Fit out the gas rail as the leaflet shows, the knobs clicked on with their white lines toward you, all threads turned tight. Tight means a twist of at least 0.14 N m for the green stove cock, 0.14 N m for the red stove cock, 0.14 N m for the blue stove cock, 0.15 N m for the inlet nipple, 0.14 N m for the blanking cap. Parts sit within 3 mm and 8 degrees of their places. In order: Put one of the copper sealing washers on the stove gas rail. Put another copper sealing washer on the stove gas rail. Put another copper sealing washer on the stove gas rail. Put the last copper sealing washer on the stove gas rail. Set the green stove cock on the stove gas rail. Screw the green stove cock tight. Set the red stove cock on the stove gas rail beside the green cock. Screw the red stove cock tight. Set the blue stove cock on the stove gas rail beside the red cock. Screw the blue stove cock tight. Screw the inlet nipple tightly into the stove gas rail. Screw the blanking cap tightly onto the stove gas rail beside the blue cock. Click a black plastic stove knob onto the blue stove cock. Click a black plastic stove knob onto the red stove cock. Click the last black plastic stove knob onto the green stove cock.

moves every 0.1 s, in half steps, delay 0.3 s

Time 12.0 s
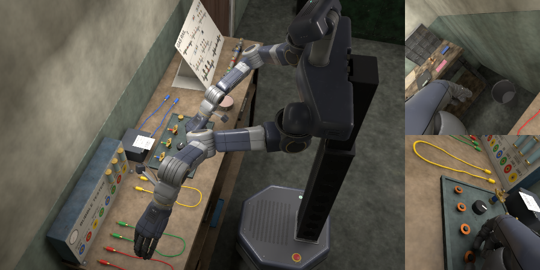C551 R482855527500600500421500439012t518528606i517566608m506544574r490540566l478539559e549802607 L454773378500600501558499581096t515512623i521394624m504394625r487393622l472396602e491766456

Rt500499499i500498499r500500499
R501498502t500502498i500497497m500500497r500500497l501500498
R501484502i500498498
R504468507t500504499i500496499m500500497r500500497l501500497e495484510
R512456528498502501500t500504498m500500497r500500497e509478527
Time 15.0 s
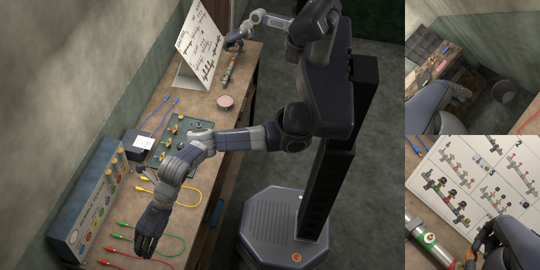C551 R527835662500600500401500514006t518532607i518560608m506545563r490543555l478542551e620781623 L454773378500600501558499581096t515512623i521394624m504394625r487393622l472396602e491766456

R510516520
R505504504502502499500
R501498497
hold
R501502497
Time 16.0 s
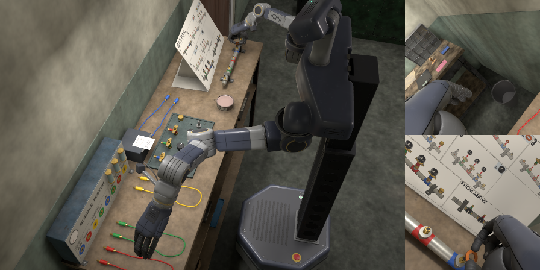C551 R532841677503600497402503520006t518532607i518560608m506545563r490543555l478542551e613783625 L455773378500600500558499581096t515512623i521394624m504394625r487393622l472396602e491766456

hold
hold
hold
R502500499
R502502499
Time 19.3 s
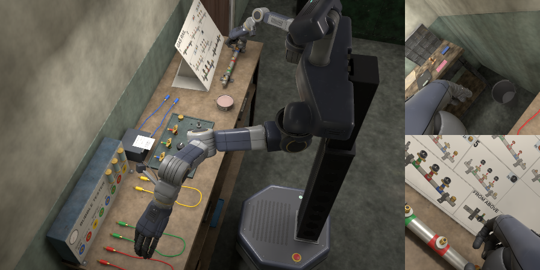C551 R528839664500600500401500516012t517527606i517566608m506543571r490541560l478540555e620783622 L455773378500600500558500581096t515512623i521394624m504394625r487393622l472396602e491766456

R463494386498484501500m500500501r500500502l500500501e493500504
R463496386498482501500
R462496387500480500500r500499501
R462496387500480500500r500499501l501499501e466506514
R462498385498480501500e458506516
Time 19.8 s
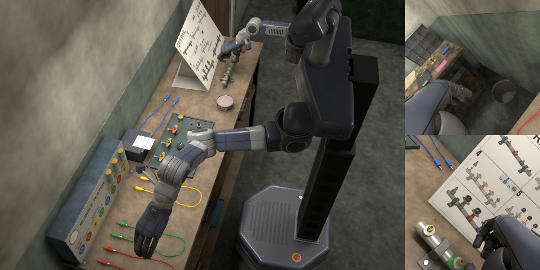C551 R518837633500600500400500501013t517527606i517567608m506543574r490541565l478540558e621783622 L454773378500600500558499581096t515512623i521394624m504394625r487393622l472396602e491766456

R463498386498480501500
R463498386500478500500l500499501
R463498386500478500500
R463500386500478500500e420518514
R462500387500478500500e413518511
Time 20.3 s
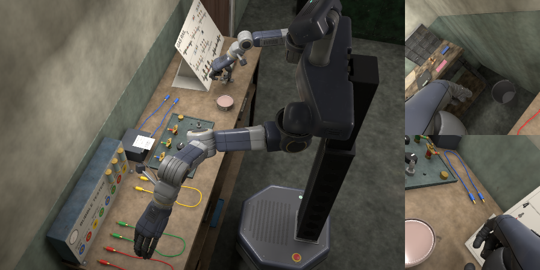C551 R508837605500600500401500484013t517527606i517567608m506543574r490540566l479539559e612785625 L454773378500600501558499581096t515512623i521394624m504394625r487393622l472396602e491766456

R463502386498478501500e405520502
R464502388498480501500e400520493
R464502388500480500500e396522484
R463504389500482500500e393520474
R463506386500482500500e392516465
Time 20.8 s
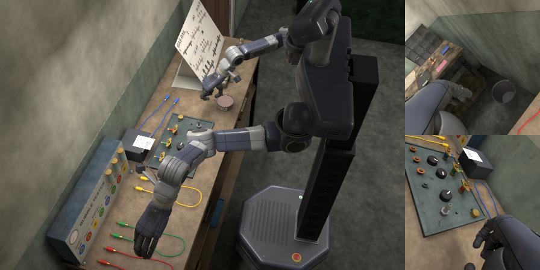C551 R498837573500600500407500463013t517527606i517567608m506543574r490540566l478539560e589790627 L454773378500600500558499581096t515512623i521394624m504394625r487393622l472396602e491766456

R463504386499482503500e396512456
R464506388499484503500e400510448
R464510388498486501500e404508439
R464514388498486501500e409506431
R467518396499488503500e422504430
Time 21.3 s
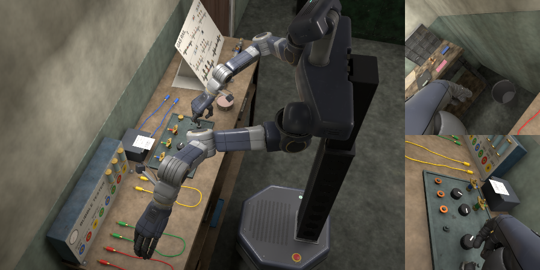C551 R486839539501600500416501446013t517527606i517567608m506543574r490540566l478539560e554795616 L454773378500600500558499581096t515512623i521394624m504394625r487393622l472396602e491766456

R477526427499492503500
R488532461
R496522486498498501500
hold
R502500503
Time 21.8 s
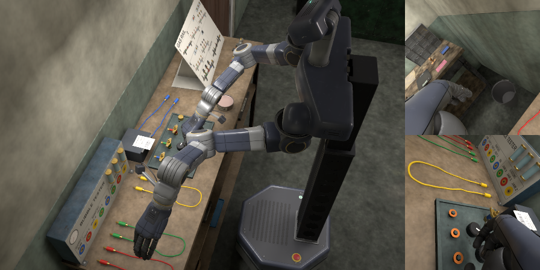C551 R478846515500600500421500439013t517527606i517567608m506543574r490540566l478539560e538797601 L454773377500600501558499581096t515512623i521394624m504394625r487393622l472396602e491766456

hold
hold
R503498501
hold
R502498503
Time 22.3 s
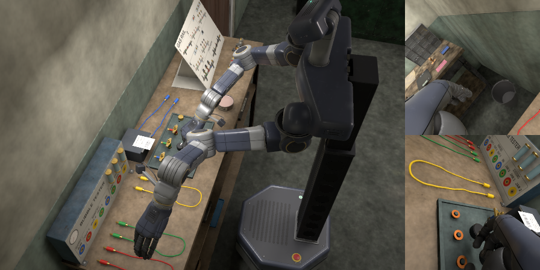C551 R478847515500600500421500439013t517527606i517567608m506543574r490540566l478539560e538797600 L454773378500600501558499581096t515512623i521394624m504394625r487393622l472396602e491766456

hold
hold
hold
R504516502
R504534502503500501500
R504538502
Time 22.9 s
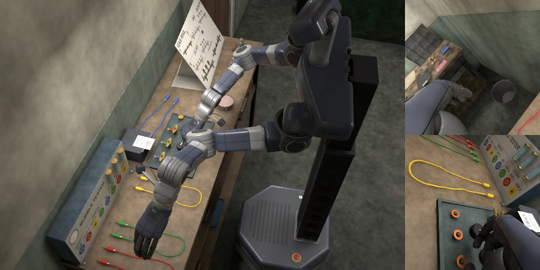C551 R478847515500600500421500439013t517527606i517567608m506543574r490540566l478539560e538797600 L454773378500600501558499581096t515512623i521394624m504394625r487393622l472396602e491766456

R501532502t500504500i500496500
R501518502t500505500i500495500
R503506501i500495500
Ri501495500
Rt500497500i501495500
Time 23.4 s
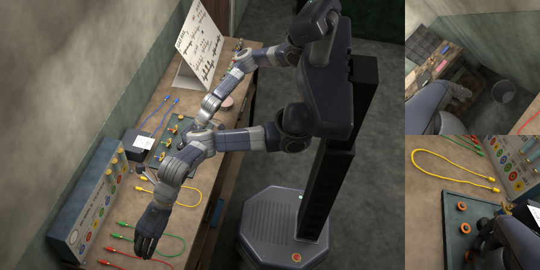C551 R478855516500600501421501439010t517529606i517565608m506543574r490540566l478539560e539801599 L454773378500600501558499581096t515512623i521394624m504394625r487393622l472396602e491766456

Rt500499499i500498499
Rt500502498i500498498m500500497r500500497l501501498
Ri500498498
R503496501t501504499i501496498m500500497r500500497l501500497
R503484501i501495498m500500497r500500497l501500497
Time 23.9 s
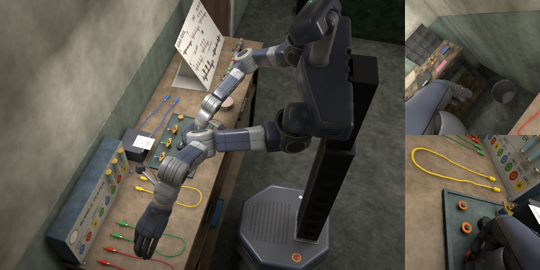C551 R478855515500600501421500439007t517529606i518560608m507543574r490540566l478539560e540801599 L454773378500600501558499581096t515512623i521394624m504394625r487393622l472396602e491766456

R503468505t500504499i501494498m500500497r500500497
R511456526m500500497r500500497l500500498e505480527
R520452551500502500500m500500497r500500497l500500498e521476546
R528458581500504500500e546482561
R537466599499506498500t500504497m500500497r500501498l500501498e568484569
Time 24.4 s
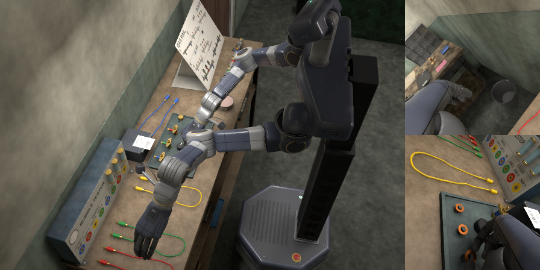C551 R478851516500600501421500439006t518531607i518560608m507543568r490540561l479539555e539800600 L454773377500600501558499581096t515512623i521394624m504394625r487393622l472396602e491766456

R540472607499506498500e581484568
R541478609500506500500e589482561
R539482610500508500500m500501498r499501499l500501499e592478554
R539486610500508500500e595476545
R539488610502508499500e595474536
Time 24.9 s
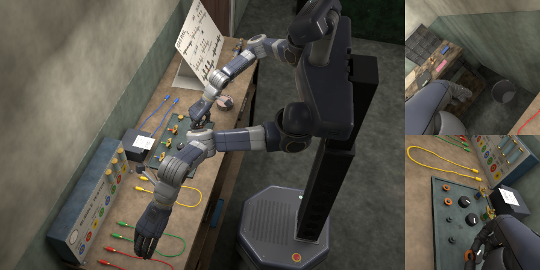C551 R487841541500600500418500442005t518531607i518560608m507543564r490541558l479540552e554795616 L454773378500600501558499581096t515512623i521394624m504394625r487393622l472396602e491766456

R539488610502510499500t499504497m500501500r500501499l500501499e594472527
R539490610499510498500e591472519
R538490608499510498500e586474511
R538492608502510499500e581478502
R539492610502510499500e575480496
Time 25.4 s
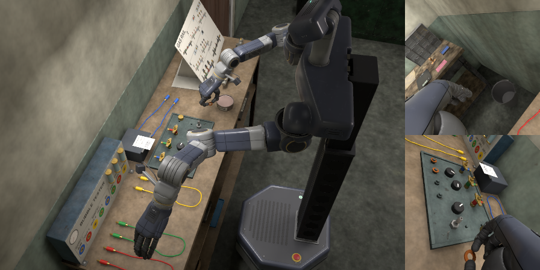C551 R498837574500600500413500451006t518531607i518560608m507545563r490542556l478542551e587787629 L454773378500600501558499581096t515512623i521394624m504394625r487393622l472396602e491766456

R539494610500510500500e568484492
R540494607500508500500e559488490
R540494607500508500500e547492488
R539496610502510499500e538494489
R539498610502508499500e527494491
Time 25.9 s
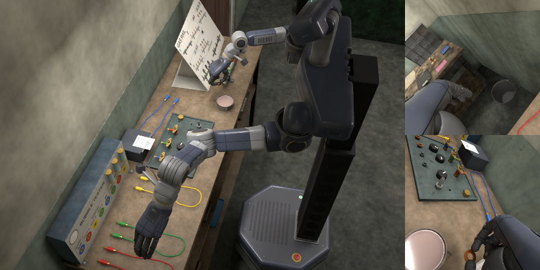C551 R508835604500600500409500459006t518532607i518561608m507545563r490542556l478542551e608782627 L454773378500600501558499581096t515512623i521394624m504394625r487393622l472396602e491766456

R538498608500508500500e519496493
R540498607500508500500e510498496
R540500607502506499500e504496500
R539500605502506499500e493496504
R535504600500506500500e486494508
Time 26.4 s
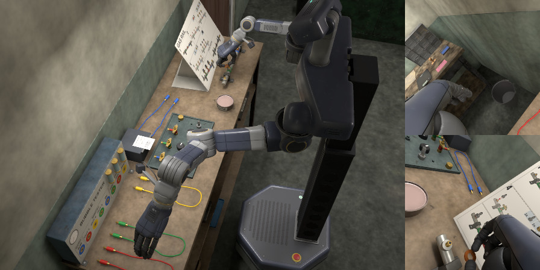C551 R517835632500600500406500466006t518532607i518561608m507545563r490542556l478542551e615781625 L454773378500600501558499581096t515512623i521394624m504394625r487393622l472396602e491766456

R526514573500504500500e484500508
R516522542
R508516516
hold
hold
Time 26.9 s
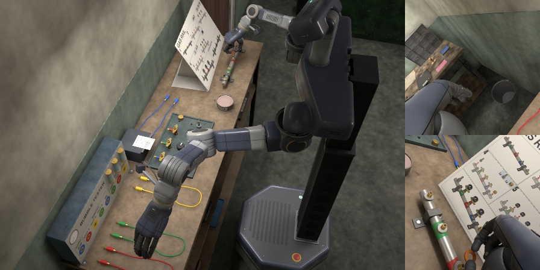C551 R526837657500600500405500470006t518532607i518561608m507545563r490542556l478542551e614781625 L454773378500600500558499581096t515512623i521394624m504394625r487393622l472396602e491766456

hold
hold
R502500499
R501500497
hold
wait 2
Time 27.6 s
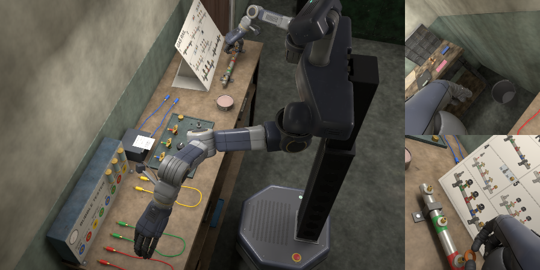C551 R526839658500600500404500470006t518532607i518561608m507545563r490542556l478542551e613782625 L454773378500600500558499581096t515512623i521394624m504394625r487393622l472396602e491766456

R502516499
R503532501
R503524501
hold
hold
hold
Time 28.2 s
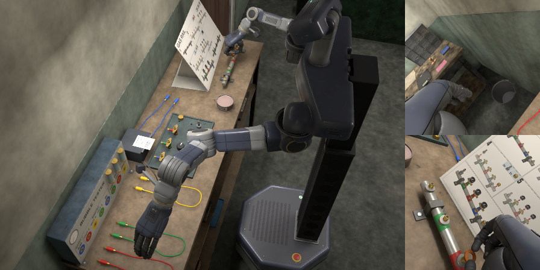C551 R526843658500600500404500470006t518532607i518561608m507545563r490542556l478542551e612785625 L454773378500600500558499581096t515512623i521394624m504394625r487393622l472396602e491766456

hold
R499498498
R499500498
R502504499
R502506499
R502508499
R502510499
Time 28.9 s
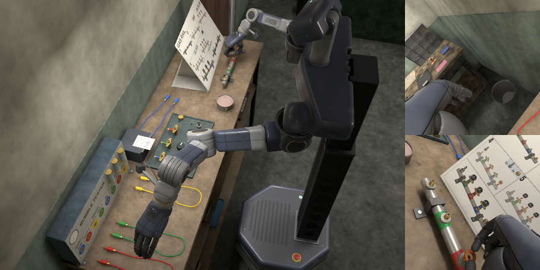C551 R526844658500600500405500470006t518532607i518561608m507545563r490542556l478542551e612785625 L454773378500600500558499581096t515512623i521394624m504394625r487393622l472396602e491766456

R502510499
R501508497
R501504497
hold
hold
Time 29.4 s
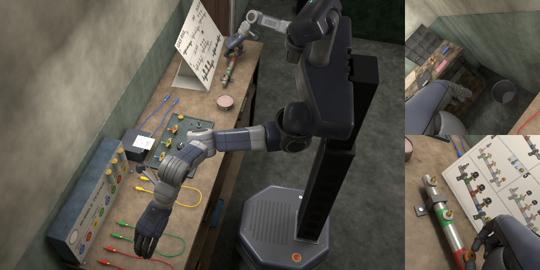C551 R526846658500600500404500470006t518532607i518561608m507545563r490542556l478542551e612786624 L454773378500600500558499581096t515512623i521394624m504394625r487393622l472396602e491766456

Rt499503498i501496498r500501500
Rt499501499i500499499
R502498499500498500500t500499500i500501500r500499500
R502496499t501497500i500502500r500499500
R502482499498500501500t501496500i500504500
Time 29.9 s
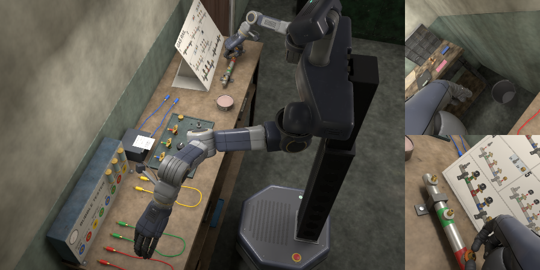C551 R526847658500600500404500470006t517532607i518561609m507545563r490543556l478542551e612787624 L454773378500600500558499581096t515512623i521394624m504394625r487393622l472396602e491766456

R500470493t500496500i499505500m500499505r500499502l500499501e504482507
R490466464m500498507r500499506l501498505
R480468433500498500500t499499500m500498508r500499506l500498504
R470476406500496500500i500501499m500500506l501499506e514494496
R464484388500494500500r500500502e506496499
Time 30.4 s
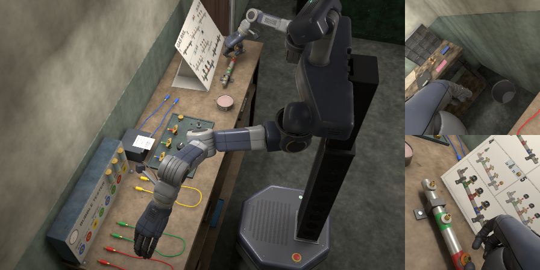C551 R525842655500600500405500470013t518527607i517566608m507544567r490541559l478541553e613784625 L454773378500600500558500581096t515512623i521394624m504394625r487393622l472396602e491766456

R463490382500494500500m500501502r500500502l501499503e498498501
R461492383500494500500r500500502e489500505
R461492383500492500500r500500502l500500501e480500510
R463494382498492501500m500500501r500500502e468500513
R463496382498492501500e456502515
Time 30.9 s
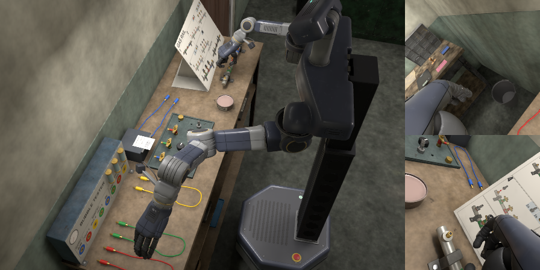C551 R516838629500600500406500466013t517527607i517567608m507544573r490540564l479539559e615783624 L454773378500600500558499581096t515512623i521394624m504394625r487393622l472396602e491766456

R461498383500490500500e445506517
R461498383500490500500e432510516
R463498382498492501500e422514510
R463498382498492501500e414518506
R462500385500490500500
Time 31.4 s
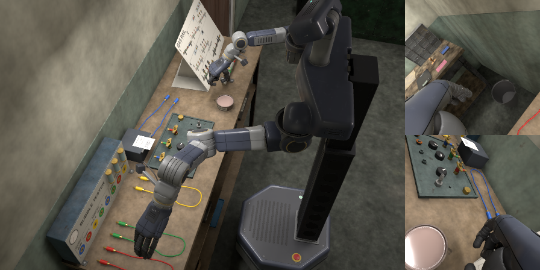C551 R505837597501600500409501457013t517527607i517567608m507544574r490540566l479539560e605783628 L454773378500600500558499581096t515512623i521394624m504394625r487393622l472396602e491766456

R462500385500490500500
R462502385498492501500
R463504382498492501500e391524468
R463504382501492502500e388518458
R462504385501492502500e393516448
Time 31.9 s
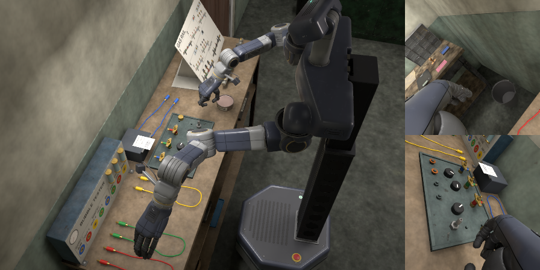C551 R495837564501600500414501450013t517527607i517567608m507544574r490540566l479539560e580788628 L454773378500600500558499581096t515512623i521394624m504394625r487393622l472396602e491766456

R464504384498492501500e399514438
R464508384498492501500e403510430
R462510385499492503500e410506422
R463514386499494503500e417502415
R466518392498494501500e431502413
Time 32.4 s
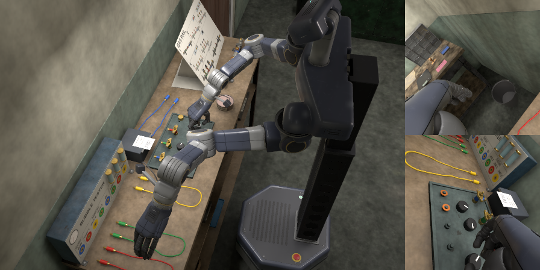C551 R484839532501600500418501443013t517527607i517567608m507544574r490540566l479539560e551793615 L454773378500600500558499581096t515512623i521394624m504394625r487393622l472396602e491766456

R475528421e457506433
R487534456
R496522486
hold
R502500503
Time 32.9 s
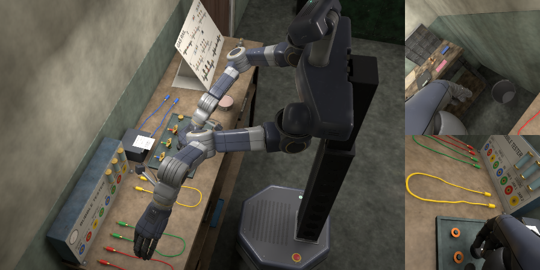C551 R475846504501600500421501439013t517527607i517567608m507544574r490540566l479539560e530795592 L454773377500600501558499581096t515512623i521394624m504394625r487393622l472396602e491766456

hold
hold
hold
R502498503
hold
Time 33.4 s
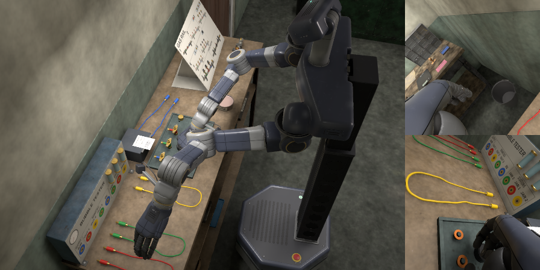C551 R475847504500600499421500439013t517527607i517567608m507544574r490540566l479539560e530796591 L454773378500600501558499581096t515512623i521394624m504394625r487393622l472396602e491766456

R502498503
hold
R501498502
hold
R501508502
R501524502503498501500
R503536501
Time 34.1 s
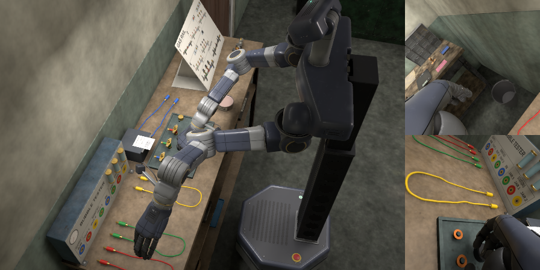C551 R475847504500600499421500439013t517527607i517567608m507544574r490540566l479539560e530796591 L454773378500600501558499581096t515512623i521394624m504394625r487393622l472396602e491766456

R503536501
R504526502t501505500i501495500
R504510502
Ri500495500
Rt500502500i500495500
